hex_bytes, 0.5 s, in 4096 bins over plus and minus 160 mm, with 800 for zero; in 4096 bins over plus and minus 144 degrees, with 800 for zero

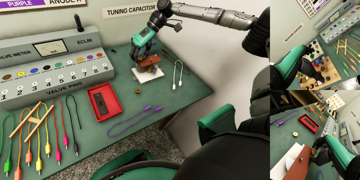R 52 358 446, 0 100 0, -85 0 -53, 29, tips 16 25 124, 24 69 125, 6 69 126, -10 40 66, -21 39 59. L -454 188 -25, 0 100 0, 46 0 -89, 96, tips 15 12 123, 21 -106 124, 4 -106 125, -13 -107 122, -28 -104 102. Base. Head -28 47. Camera 1260, 6 81 58, 100 -7 0

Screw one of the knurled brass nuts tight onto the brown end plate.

7F68037FD8027FE506C847F68367FF8007D88008007C7800800800800800800800800800800800800800000800800800800800800800800800800800800800800800800800800800800
